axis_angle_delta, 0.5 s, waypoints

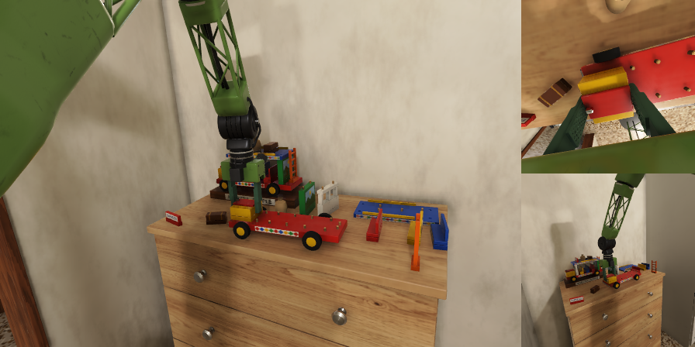R 843 225 61, 0 0 -100, 5 -100 0, 63. Base. Camera 148 -239 391, 83 49 -27, 49 -87 -8

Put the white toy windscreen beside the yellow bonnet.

position: 0.0 0.0 0.1; rotation: -0.90 0.35 0.26 0.1; gripper: 7.9
